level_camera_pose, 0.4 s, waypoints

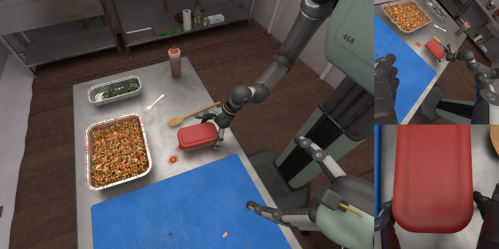R 67 738 471, -48 86 -18, -34 1 94, 118, tips 0 -69 145, 23 98 133, 0 67 147, -23 98 133. L 161 354 131, -43 60 67, 54 -43 72, 126, tips 0 76 145, 23 -74 147, 0 -74 147, -23 -74 147. Camera 772, -3 81 58, 100 4 0
R517684368452586482466501594118t500500500i500500500m500500500r500500500 L540588283457560567554457572126t500500500i500500500m500500500r500500500

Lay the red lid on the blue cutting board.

R516682368451585482466501594119i500503497r500503497 L540588283457561567554458572126
